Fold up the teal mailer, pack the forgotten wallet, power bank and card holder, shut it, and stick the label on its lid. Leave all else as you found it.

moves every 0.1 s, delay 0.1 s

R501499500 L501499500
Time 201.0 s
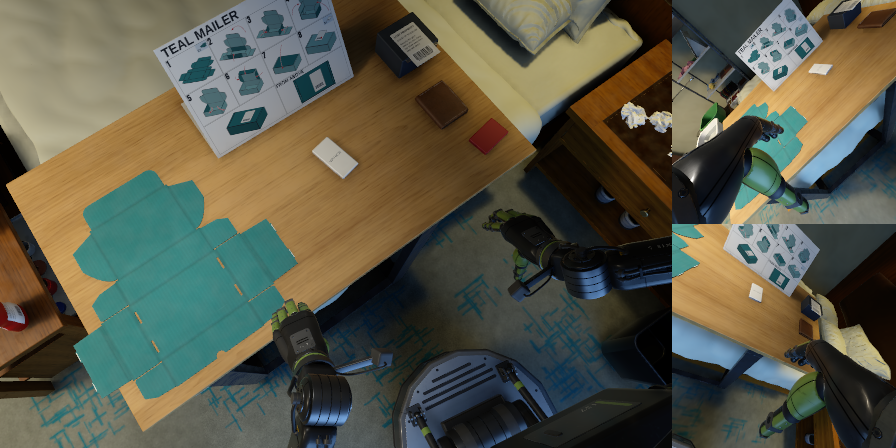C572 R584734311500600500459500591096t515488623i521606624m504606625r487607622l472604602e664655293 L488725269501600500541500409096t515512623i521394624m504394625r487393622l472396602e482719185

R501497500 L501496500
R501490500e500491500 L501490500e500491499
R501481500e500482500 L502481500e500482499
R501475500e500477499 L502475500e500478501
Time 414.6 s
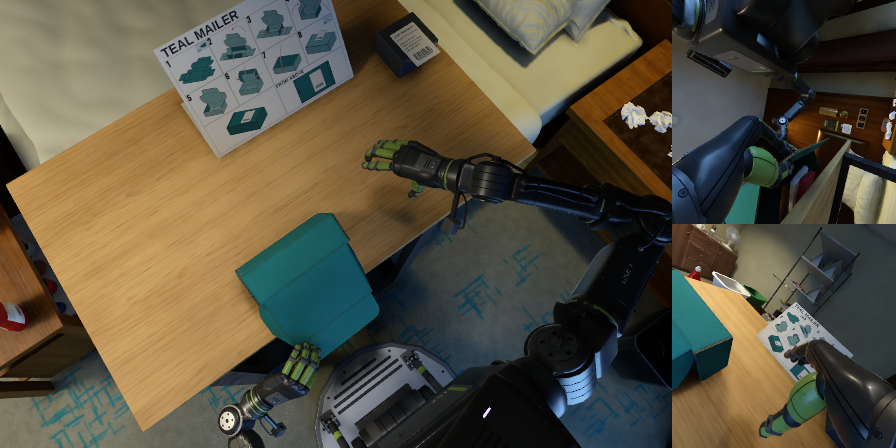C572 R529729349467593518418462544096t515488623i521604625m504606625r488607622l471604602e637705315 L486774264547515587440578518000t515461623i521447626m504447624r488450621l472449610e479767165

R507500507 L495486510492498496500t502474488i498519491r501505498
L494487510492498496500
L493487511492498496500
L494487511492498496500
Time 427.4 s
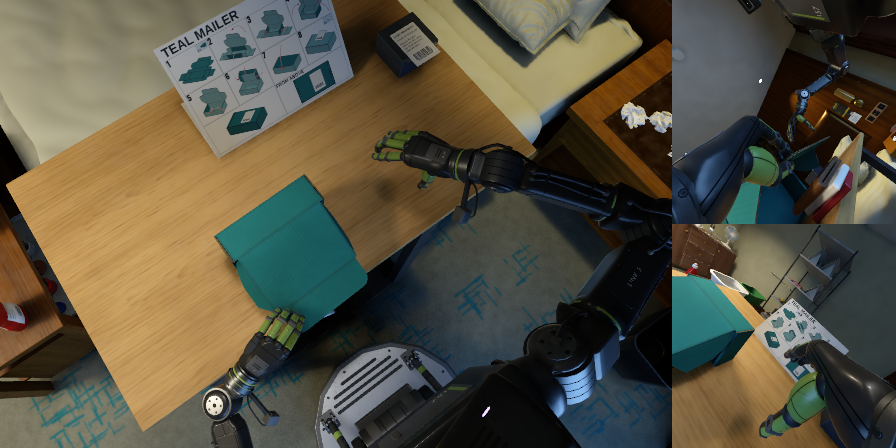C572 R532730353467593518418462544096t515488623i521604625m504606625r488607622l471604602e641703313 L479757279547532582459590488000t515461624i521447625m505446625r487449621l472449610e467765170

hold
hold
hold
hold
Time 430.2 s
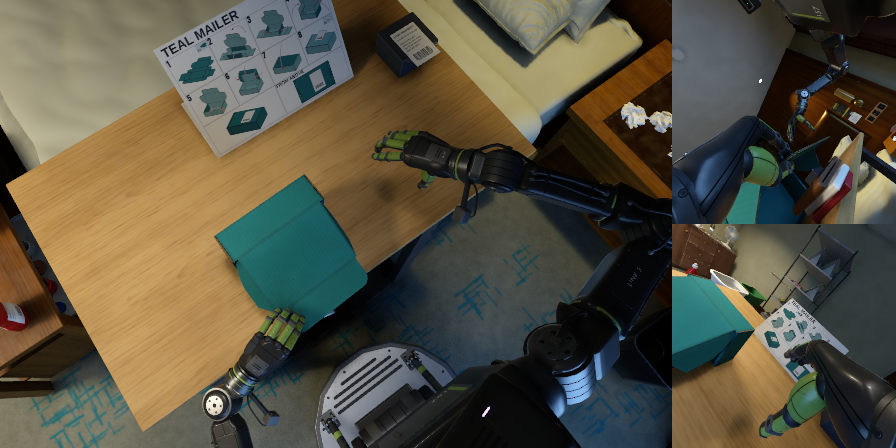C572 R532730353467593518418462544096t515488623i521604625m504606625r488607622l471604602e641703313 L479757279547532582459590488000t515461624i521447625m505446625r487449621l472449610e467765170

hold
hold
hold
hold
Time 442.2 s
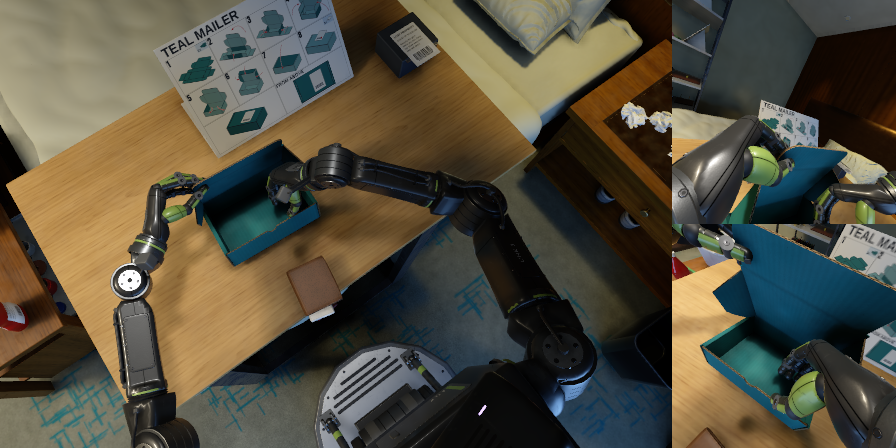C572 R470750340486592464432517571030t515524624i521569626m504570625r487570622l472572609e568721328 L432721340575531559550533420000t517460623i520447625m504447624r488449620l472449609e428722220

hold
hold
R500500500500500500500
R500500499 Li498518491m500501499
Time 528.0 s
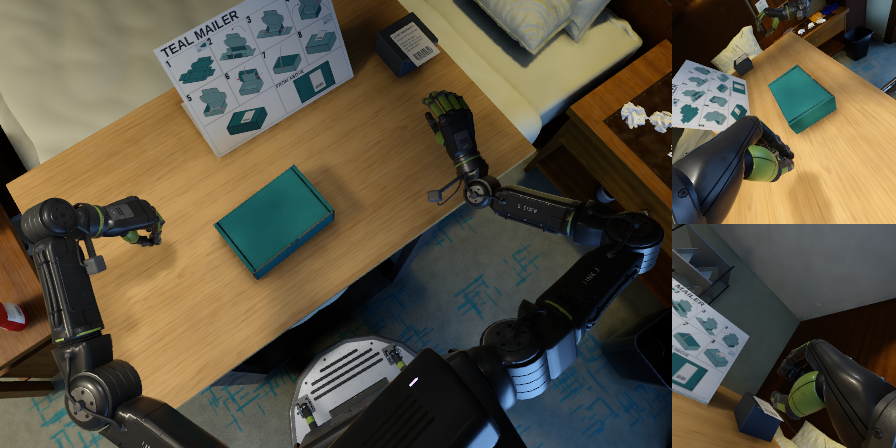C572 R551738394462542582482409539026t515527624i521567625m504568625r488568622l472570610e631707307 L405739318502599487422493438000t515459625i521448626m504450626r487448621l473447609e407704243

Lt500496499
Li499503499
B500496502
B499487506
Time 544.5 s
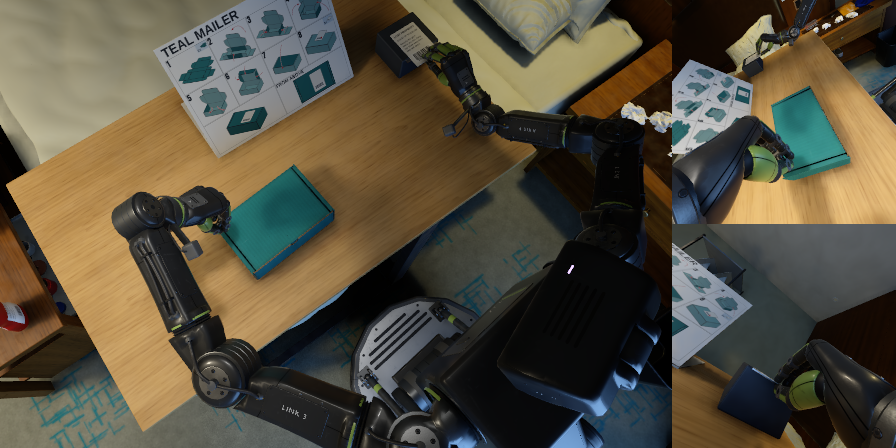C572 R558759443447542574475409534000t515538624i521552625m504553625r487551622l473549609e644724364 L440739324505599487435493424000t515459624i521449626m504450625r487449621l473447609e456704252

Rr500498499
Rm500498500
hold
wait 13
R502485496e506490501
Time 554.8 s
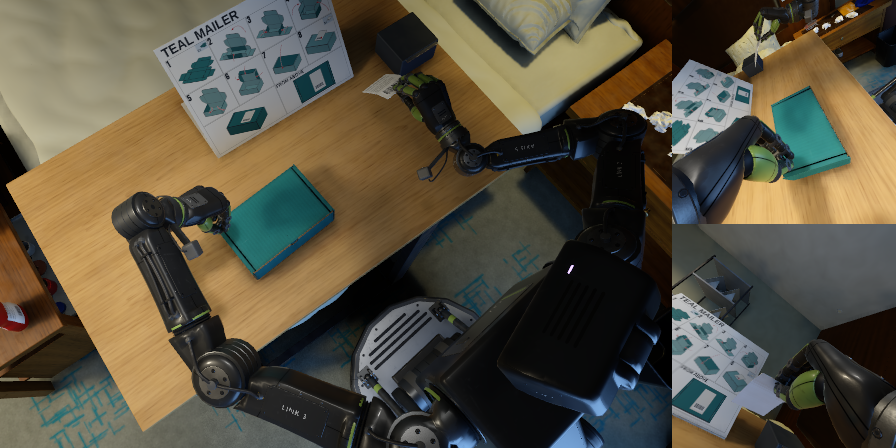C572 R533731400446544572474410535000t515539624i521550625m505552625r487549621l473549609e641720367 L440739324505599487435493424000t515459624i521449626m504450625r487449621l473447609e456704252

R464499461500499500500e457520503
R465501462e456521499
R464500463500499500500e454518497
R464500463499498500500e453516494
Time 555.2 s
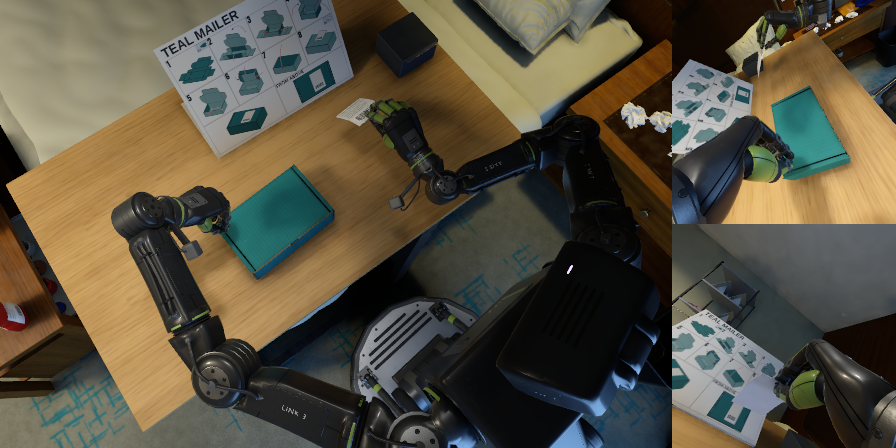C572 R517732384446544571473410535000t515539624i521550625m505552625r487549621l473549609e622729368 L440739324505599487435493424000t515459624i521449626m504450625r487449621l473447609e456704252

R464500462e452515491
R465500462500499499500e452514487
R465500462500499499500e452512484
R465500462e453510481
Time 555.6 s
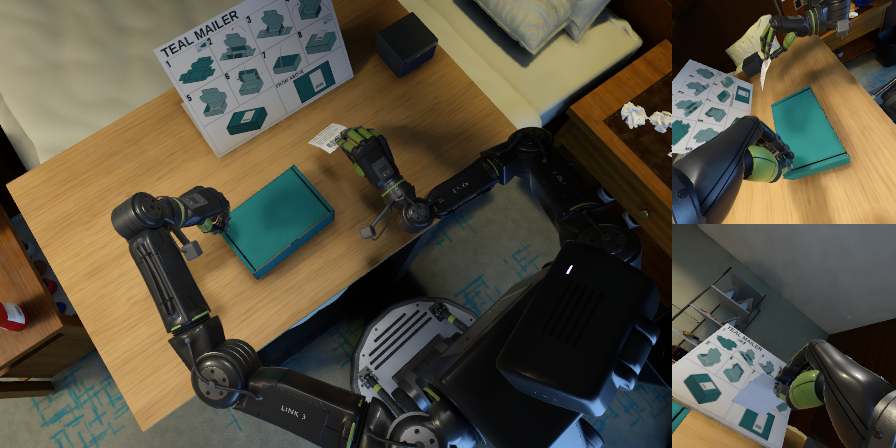C572 R501732368445545570472411535000t515539624i521550625m505552625r487549621l473549609e601736364 L439739324505599487435493424000t515459624i521449626m504450625r487449621l473447609e456704252

R465500463499499500500e455508478
R466500463e457506476
R465501462500499500500e458505473
R465500462500499500500e459503471
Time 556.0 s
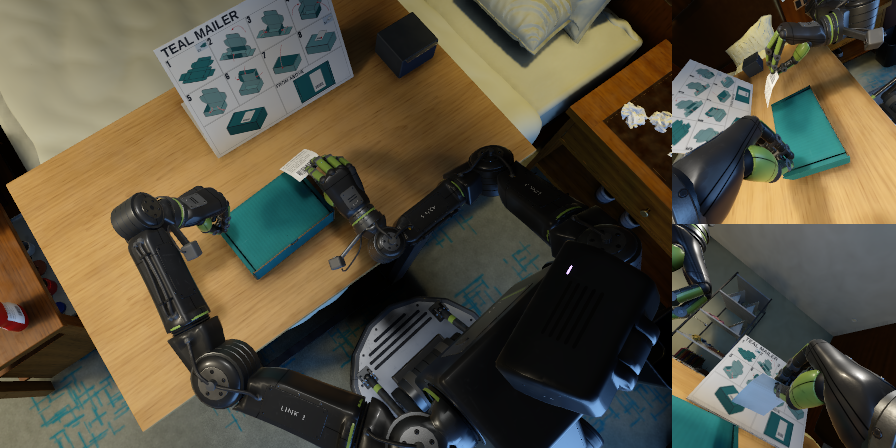C572 R485733352445546569471411536000t515539624i521550625m505552625r487549621l473549609e582739355 L439739324505599487435493424000t515459624i521449626m504450625r487449621l473447609e456704251

R466500462499499500500e461501469
R474500471e472499476
R489499486500499500500
Rt502507498m499498499
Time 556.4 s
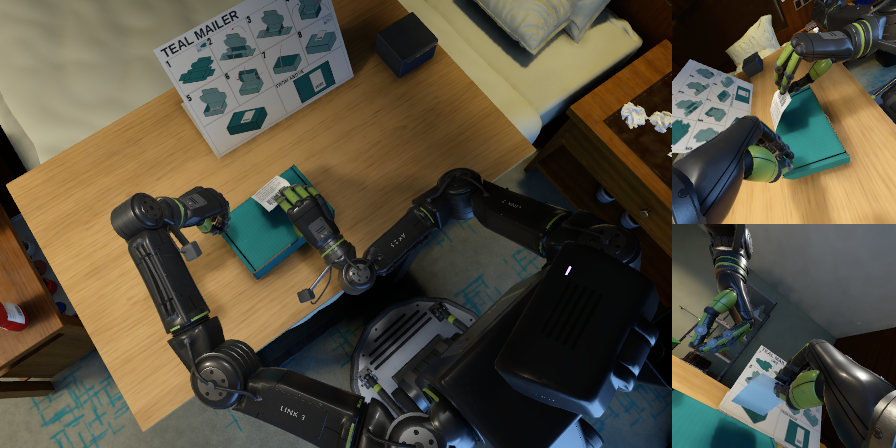C572 R471734337444547568470412536000t515539624i521550625m505552625r487549621l473549609e566740343 L439739324505599487435493424000t515459624i521449626m504450625r487449621l473447609e456704252

hold
R501499501
hold
hold
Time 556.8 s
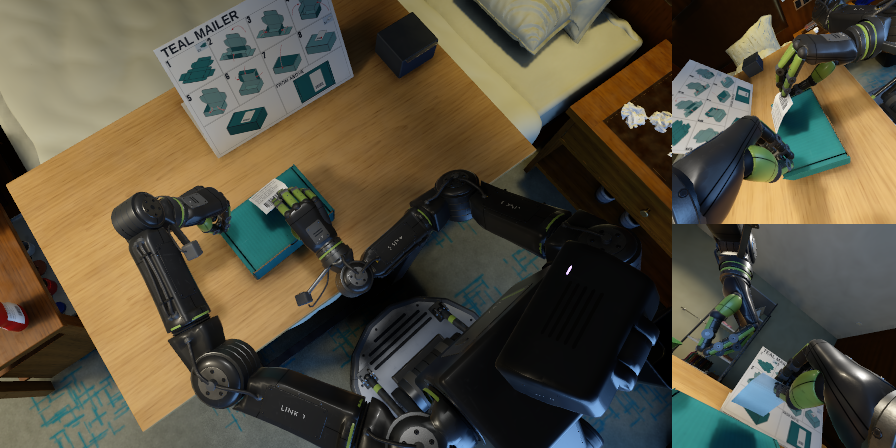C572 R470734337444547568470412536000t515539624i521550625m504552625r487549621l473549609e565740342 L440739324505599487435493424000t515459624i521449626m504450625r487449621l473447609e456704252

hold
hold
R503499501
hold
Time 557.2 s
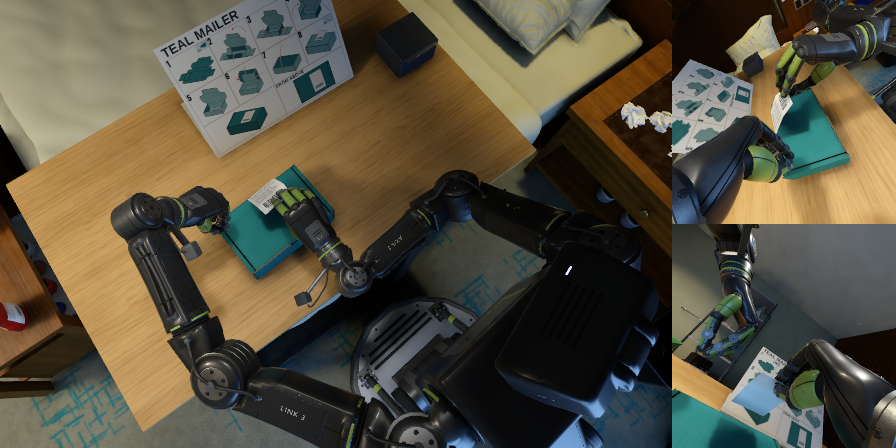C572 R470734336444547568470412536000t515539624i521550625m504552625r487549621l473549609e565740342 L439739324505599487435493424000t515459624i521449626m504450625r487449621l473447609e456704252

R502500501
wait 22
Rt501507498
hold
hold
hold
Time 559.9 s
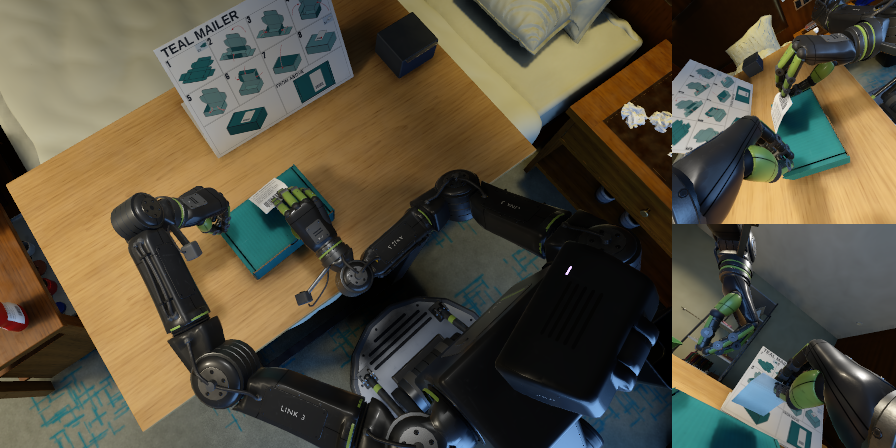C572 R470734337444547568470412536000t515539624i521550625m504552625r487549621l473549609e566740343 L439739324505599487435493424000t515459624i521449626m504450625r487449621l473447609e456704252

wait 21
R502507499t500507498m501498499
R502516499
R503519498
R504517497 L504500502
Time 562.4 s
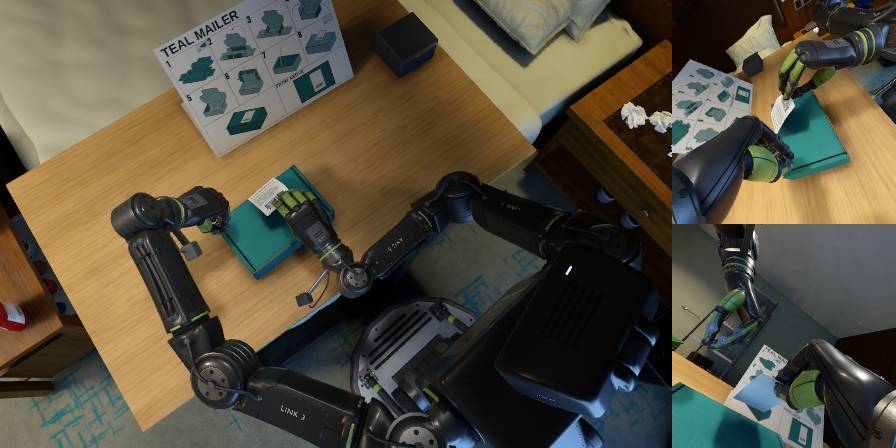C572 R470738337444547568470412536000t515539624i521550625m504552625r487549621l473549609e566742342 L439739324505599487435493424000t515459624i521449626m504450625r487449621l473447609e456704252

R506516495 L517505513
R508513493 L531512525
R508513493 L538515531
R507513493e502504497 L539517532
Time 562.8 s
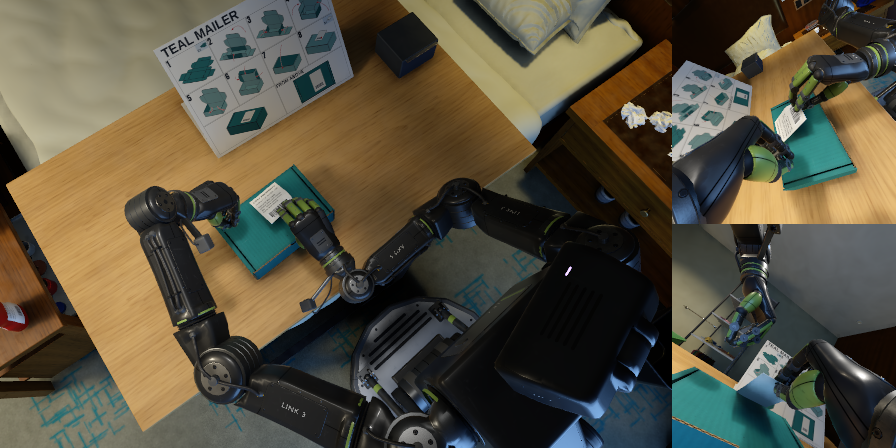C572 R472745335444547568470412536000t515539624i521550625m504552625r487549621l473549609e568745340 L446742330505599487435494424000t515459624i521449626m504450625r487449621l473447609e457706254

R506514494 L535522529
R505514495 L531527525
R504515495 L520525516
R504514496 L510520507
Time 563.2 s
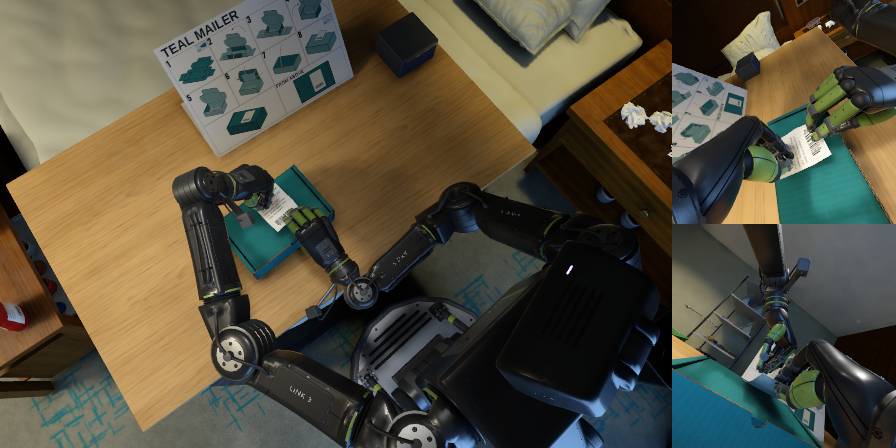C572 R475751332444547568470412536000t515539624i521550625m504552625r487549621l473549609e570748338 L461752342505599487435493424000t515459624i521449626m504450625r487449621l473447609e462712262

R503509498 L504515502
R502502499 L502512500500501500500
L501506500
hold
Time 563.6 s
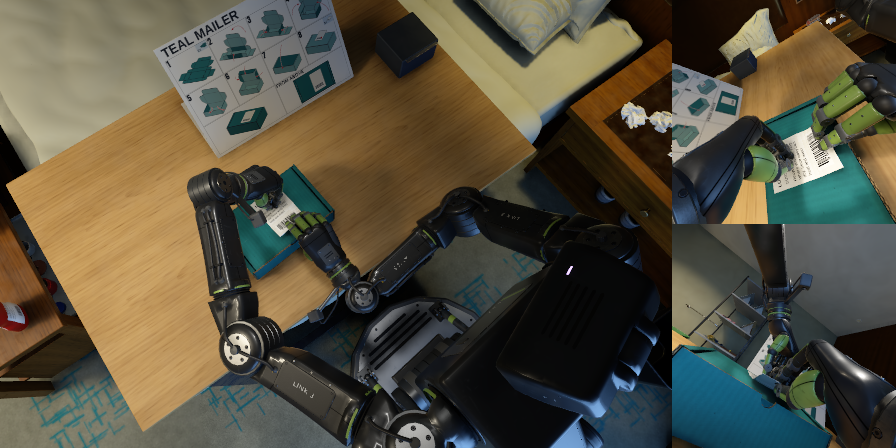C572 R475755331444547568470411536000t515539624i521550625m504552625r487549621l473549609e570750337 L463759344505599487435494424000t515459625i521449626m504451624r487449621l473447609e464715264

hold
hold
hold
hold
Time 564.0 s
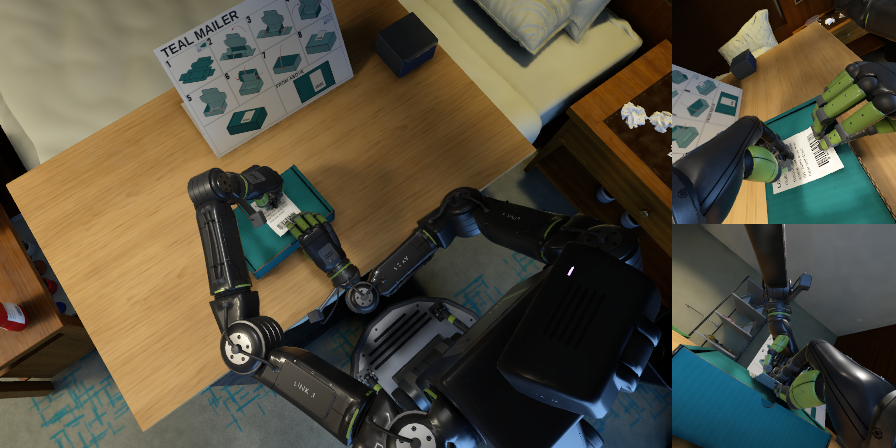C572 R475755331444547568470412536000t515539624i521550625m504552625r487549621l473549609e570750337 L463759344505599488435494425000t515459625i521450626m504452624r487449621l473447609e464715264

hold
Lt501492497i499504498
Rt500504499i500497499m500499500 Lt502485494i499508497m500502500
R500497501t500501500i500499500m500499500 Lt503479491i499511495m500503499
R500496501t500498500i500502500m500502500r500502500l500502500
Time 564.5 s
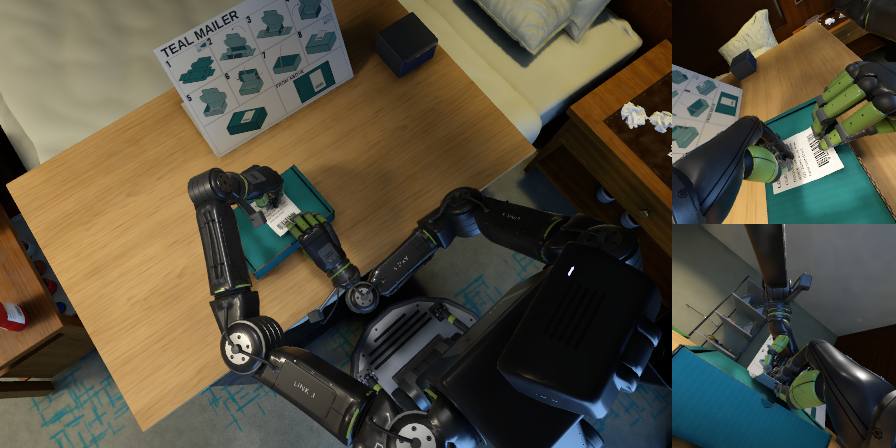C572 R475755331444547568470412536000t515539624i521550626m504552625r487549621l473549609e570750337 L463759345505599488435494425000t515458624i521450625m504452624r487450621l473447609e464715264

R500496501t500496500i500507501m500505500r500505500l499504500
R500497501t500491500i500513500m500510500r500512500l499512500
R500496502t500491499i500513500m500509500r500511500l499511501
R500496502497500498500t500492499i500511500r500509500
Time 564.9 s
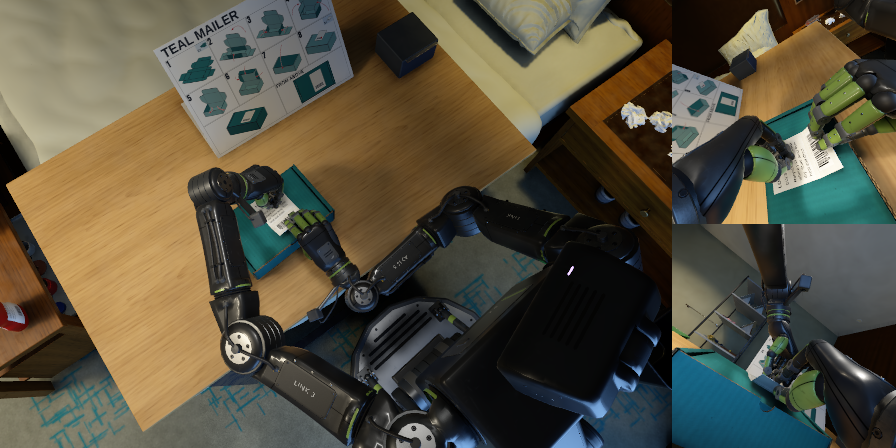C572 R475754331444547568470412536006t515534625i521555627m504556625r487554621l472553609e570749337 L463759345505599488435494425000t515457624i522450625m504453624r487450621l473447609e464715264

R499497502492500493500t500495499i500503499l501506500 Lt502485493i498509496m500502499
R499497502488500490500t500497500e497495503 Lt501494498i499504499m500499501
R499497502486500489500t500499500 Lt500500499i499501499m500498501
R500498502486500488500 Li500501499
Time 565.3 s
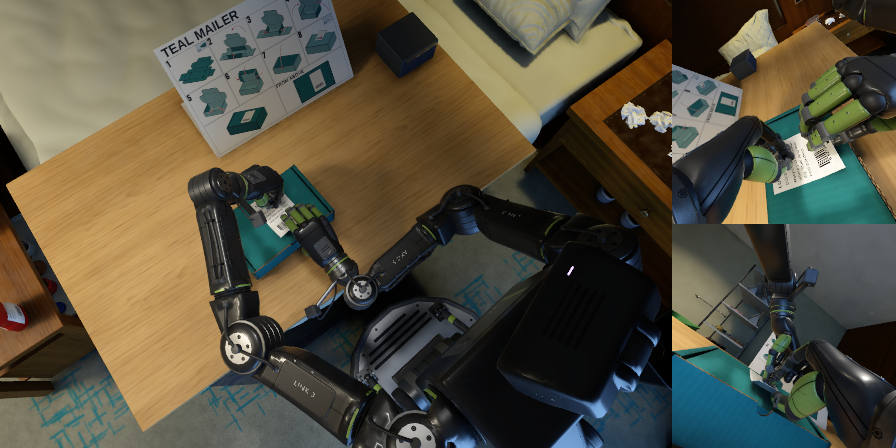C572 R474754332448558563463419545022t515526624i521563625m504562625r487563621l473564609e570748338 L463759345505599488435494425000t514457624i522450625m504452624r487450621l473447609e464715264

R500499501486500488500t500502500 Li500501500
R499498501486500489500e493492503 Li500501500
R499498502486500489500t500502500e490485507
R499498503486500488500t500504500e489482509
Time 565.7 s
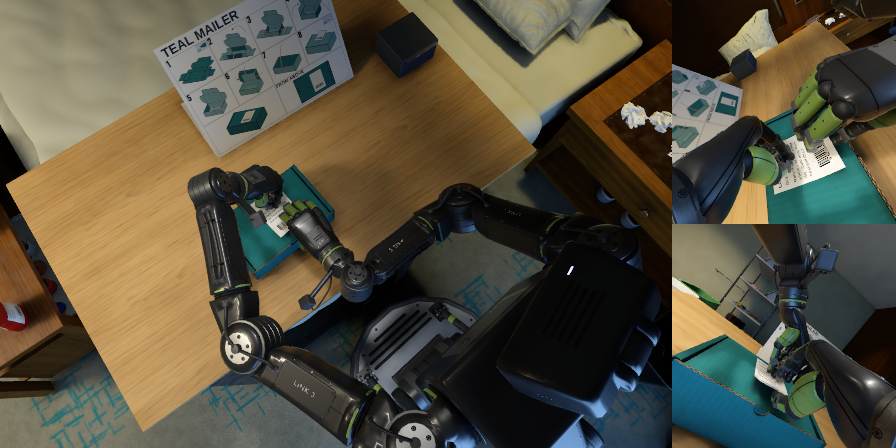C572 R474754333460578548450437560021t515527624i521562625m504562625r487563621l473565609e568746338 L463759345505599488435494425000t514460624i522451625m504452623r487450621l473447609e464715264

R499499502486500488500e490481509 Le499498499
R500499501487500489500e491481508 Lr500499501
R501499499489500492500e493482508 Lt501493498i500501499m500499501
R503499497492500494500e495486507 Lt502485494i499505497m500501500
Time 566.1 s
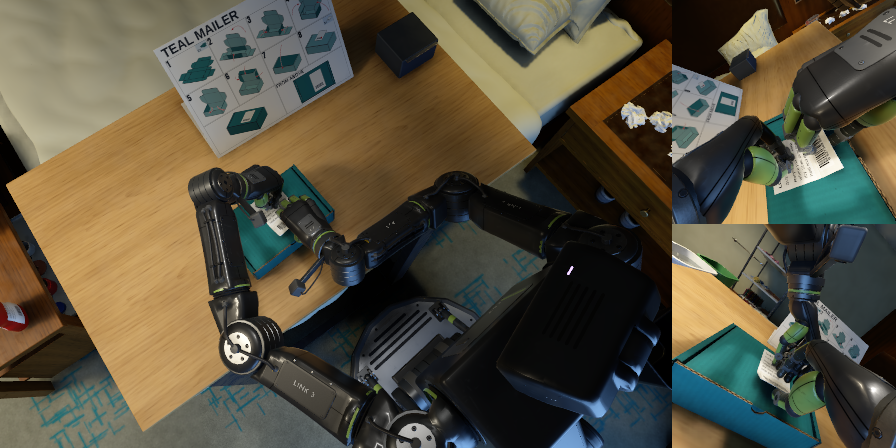C572 R474755333475592531441460570017t515530624i521562625m504562625r487563621l473565609e563738342 L463759345505599488435494425000t514460624i522452625m504453623r488450620l473447609e463715264

R506498496494500495500e496490505 Lt503479492i499509496m500502500
R506498494495500496500e497492504 Lt503479492
R506498494496500496500e497492503 Li498508496m500502499
R505498495497500497500e498495502
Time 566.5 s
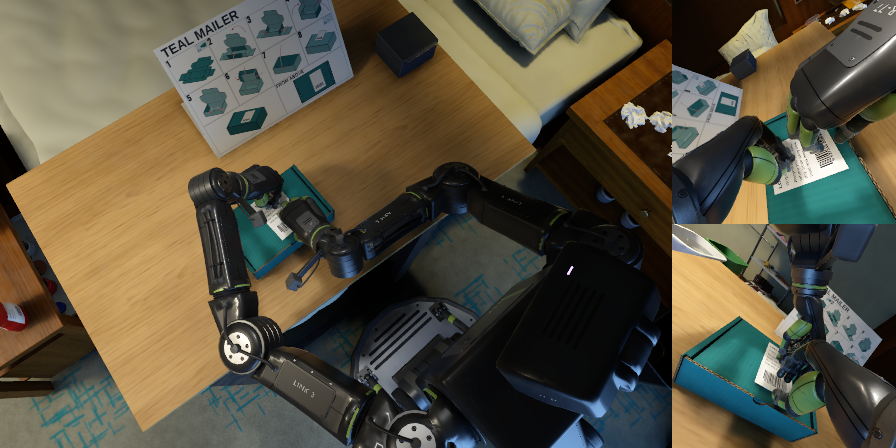C572 R476755331482596521439472574017t515531624i521562625m504562625r487563621l473565609e561733344 L463759345505599488435494425000t514458623i523453624m504453623r488451620l473447609e463715264

Re499497501
Lt503485494i499506497m501501500
Lt502494497i501501499m500499501
Lt502499499i501498500m500497502
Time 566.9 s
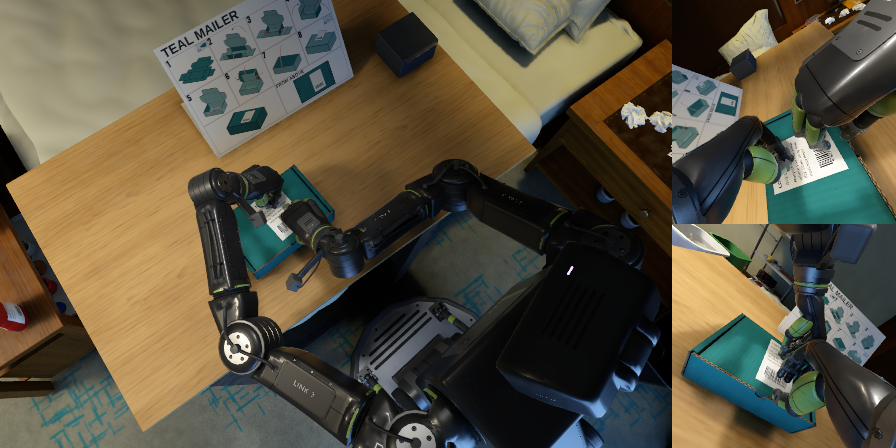C572 R477755329485597519438476574017t515531624i521562625m504562625r487563621l473565609e561731345 L463759345505599488435494425000t513458623i521453625m504453623r488450620l473447609e463715264

Lt501499499i501497501
L500502498500500500500
L499492496505499496500
L496482493511499493500
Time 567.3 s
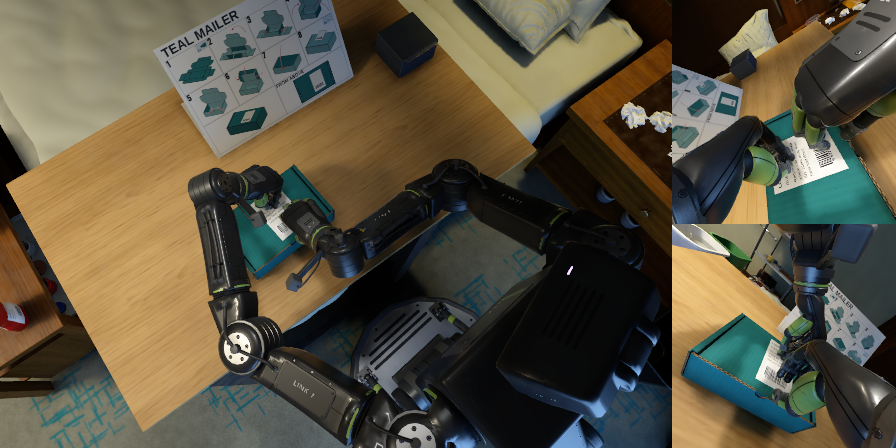C572 R477755329485597519438476574017t515531624i521562625m504562625r487563621l473565609e561732345 L463759345504599488435494425000t514460623i522452625m504452623r488450621l473447609e463715263

L489479487514499491500
L483485482514499491500
L480492479514499491500
L480497480515500491500m500501500
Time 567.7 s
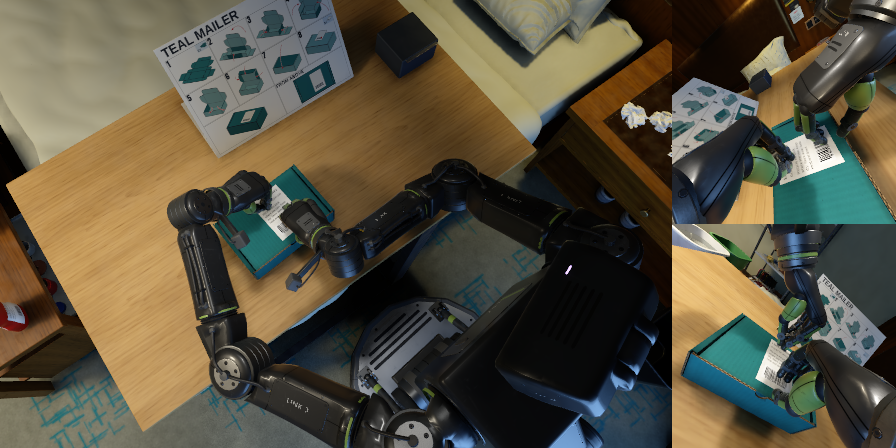C572 R477755329485597519438476574017t515531624i521562625m504562625r487563621l473565609e561732345 L458753340516598507436515424000t513460623i522451625m504450625r488449621l473447609e459718252

L479499480515499490500
R500498503499500500500 L479499479514499491500
R493490514494498498500 L479499479514499491500
R484482527488496495500 L480502480514499491500
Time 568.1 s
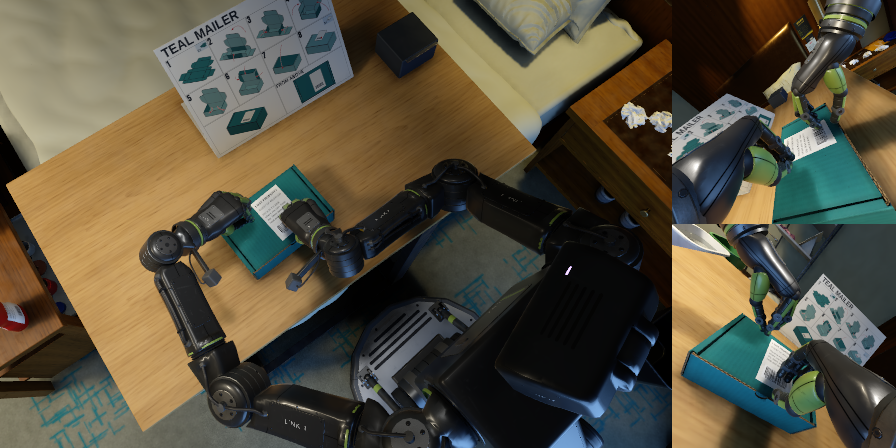C572 R477755330485597518438476575017t515531624i521562625m504562625r487563621l473565609e561731345 L449752332529592528441540430000t513460623i522451625m504450625r488449621l473447609e458725242

R478486536485495495500 L486510485513500492500
R477497537485495495500e495479507 L491517490512500493500i500499500
R481510532487495495500e495480506 L497517495507500495500
R486517524489496496500e494485502 L500513498
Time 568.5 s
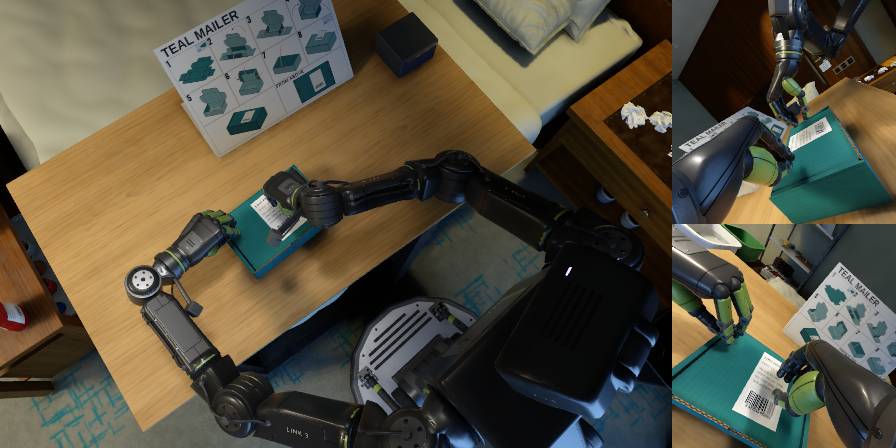C572 R468751342493600498432496573017t515531624i521562625m504562625r487563621l473565609e560724348 L442756326539580546448560439000t513460623i522451625m504450625r488449621l473447609e460730239

R493517512493498498500e497493500 L502507499500500500500
R499512503e500498501 Lt501495498i500500499m500501499
R506507494e505503503 Lt502488495i500504498m501504498
R512504488 Lt503483492i500507496m501506497
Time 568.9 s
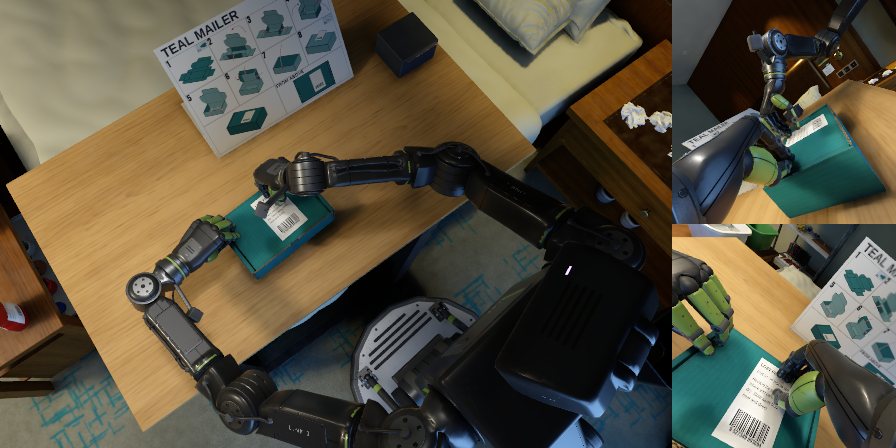C572 R464757348497599487429507570016t515531624i521562625m504562624r487563621l473565609e558720349 L442759326540578548449562440000t513458623i522452625m504450625r488449621l473447609e461732240

R514504486 Lt503487495i500504498m501505498
R514504485 Lt501496499i500499500m500502499
R514504484m499502502 Lt501502501i500495502m500501500
R515503485 Li500495501
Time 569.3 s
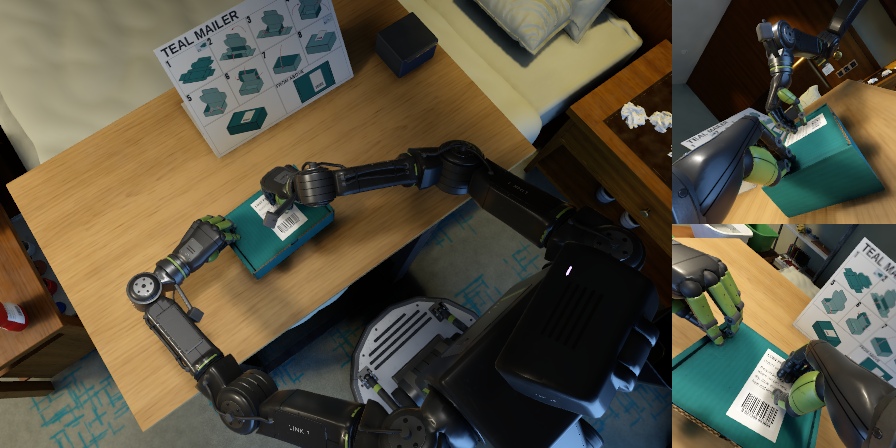C572 R468757343496599487429506570016t515531624i521562625m504561624r487563621l473565609e561722351 L442759326540578547449562440000t513457622i523454624m504450625r488449621l473447609e461732240

R515503485 Lt501498499i500498500m500502499
R514504484m500502502 Lt501491496i499504498m500504498
R514504484 Lt502485492i499507496m500506496
R515504485 Lt502488495i500504498m500504498
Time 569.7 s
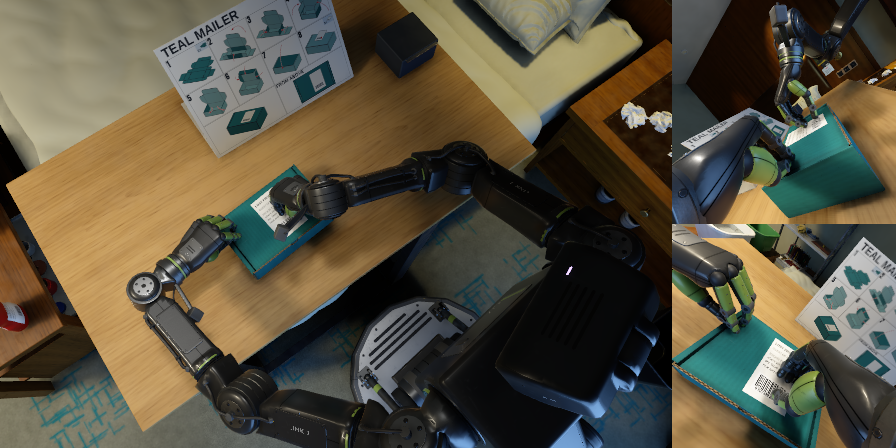C572 R473757337496599488429506570017t515531624i521562625m504562625r487563621l473565609e564725352 L442759326540578547449562440000t513457622i522452625m504450625r488449621l473447609e461732240

R514504484 Lt501498499i500498500m500502499
R511504484 Lt500504501i501494502m501500500
R503504483
R495504484e490498492 Lm500501500
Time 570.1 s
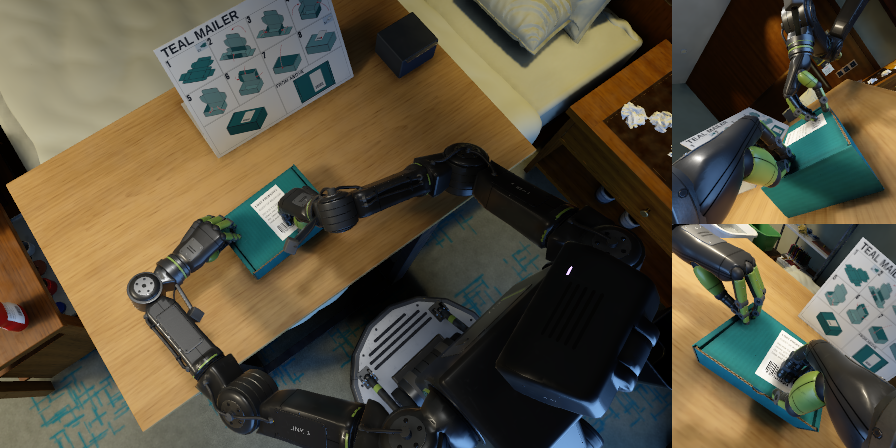C572 R478757331496599488429506570017t515531624i521562625m504563625r487563621l473565609e565727352 L442760326540579547449562440000t512457621i523453625m503450625r488449621l473447609e461732240

R489504487 Lt501495498i500501499m500503499
R486503492 Lt502488495i499505497m500505498
R487502500e491492495 Lt502485494i499506497m501505497
R488502508m500506503e494487501 Lt501494497i500500499m500503498
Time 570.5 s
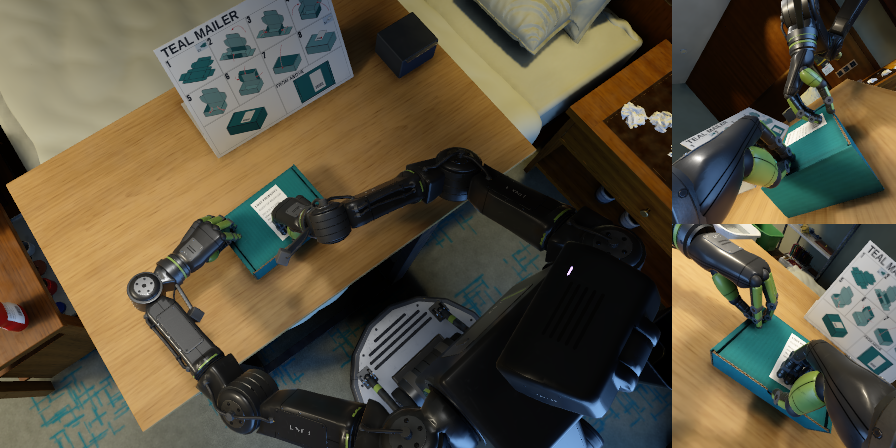C572 R473758327497599487429506570015t515531624i521562625m504559624r487563621l473565609e560726348 L442760326540579547449562440000t512456621i523453624m503450625r488449621l473447609e461732240

R489502514m500507503e496488502 Lt500503501i501494502m500501500
R490502515i501501501m500509504e497489502 Lt500504501m500501500
R490502515e496486502
R490502515m500510504e496484502
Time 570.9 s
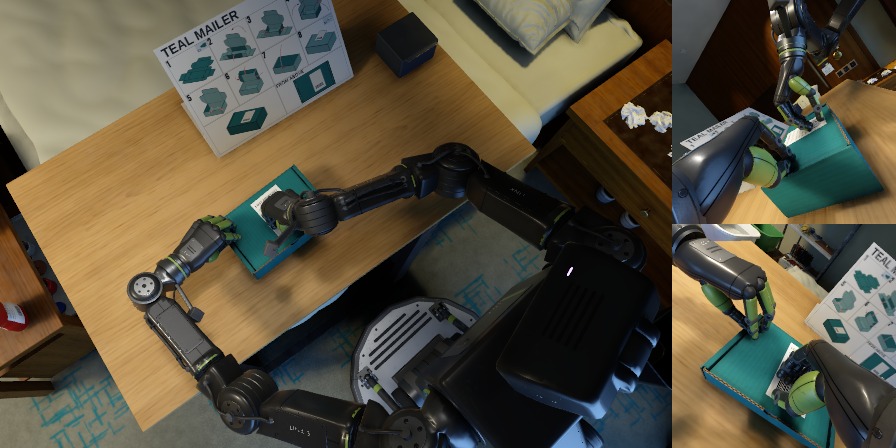C572 R468758331497599487429507570014t515531624i521561625m504558624r487563621l473565609e558720349 L442760326540579547449562440000t512457621i523452625m503449626r488449621l473447609e461732240

R490502515i500502501m499511504e495483501 Lt501495498i500500499m500503498
R490502515m499511504e495486499 Lt500502501i500497501m500501499
R490503516m499512504e495487498 Lt500502501
R490503516i500502500e494486497
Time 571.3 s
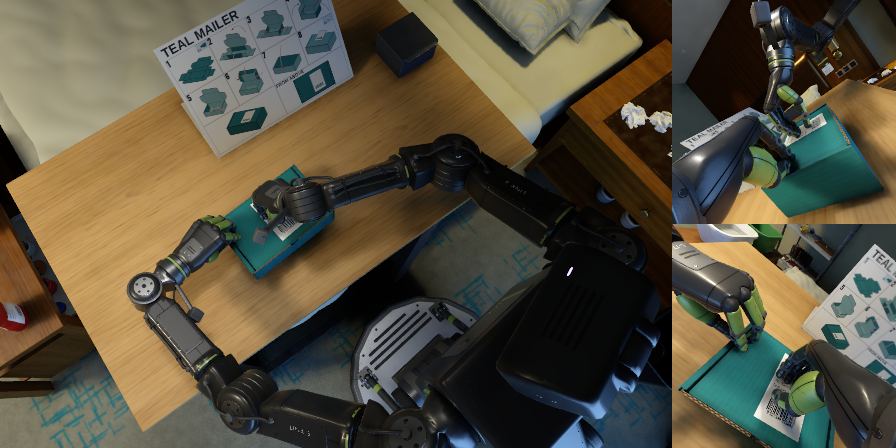C572 R463757337497599487429507570015t515531624i521562626m504560625r487563621l473565609e556712349 L442760326540579547449562440000t512457621i523452625m503450625r488449621l473447609e461731240

R490503516m500512504e493488495
R490503515i500502500e493494493 Lt500495498i499504498m501503498
R495503509i500501500m500512504 Lt501488495i499509496m501505497
R500504504i500499500 Lt501485493i499509495m501506497
